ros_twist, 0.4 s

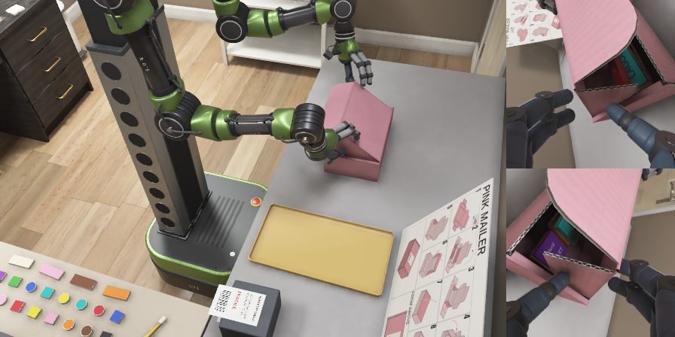R 552 -66 126, 44 73 -53, 37 39 84, 42, tips 0 -31 145, 12 30 147, -12 26 146. L 538 169 141, 55 -67 -51, -42 31 -86, 34, tips 0 26 145, 12 -27 146, -12 -24 146. Base. Camera 715 -1003 1096, -29 60 -75, 93 35 -9

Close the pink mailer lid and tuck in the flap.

right_twist: {linear: {x: -0.003, y: -0.002, z: 0.000}, angular: {x: 0.01, y: 0.01, z: 0.02}}
right_gripper: {position: 0.041}
right_thumb: {thumb_x: 0.000, thumb_y: -0.002, thumb_z: 0.003}
right_index: {index_x: 0.000, index_y: 0.000, index_z: 0.000}
right_middle: {middle_x: 0.000, middle_y: 0.000, middle_z: 0.000}
left_twist: {linear: {x: -0.080, y: -0.028, z: 0.127}, angular: {x: 0.02, y: -0.03, z: 0.34}}
left_gripper: {position: 0.040}
left_thumb: {thumb_x: 0.000, thumb_y: 0.004, thumb_z: 0.002}
left_index: {index_x: 0.000, index_y: 0.001, index_z: 0.000}
left_middle: {middle_x: 0.000, middle_y: -0.007, middle_z: 0.000}
cmd_vel: {linear: {x: 0.000, y: 0.000}, angular: {z: 0.000}}
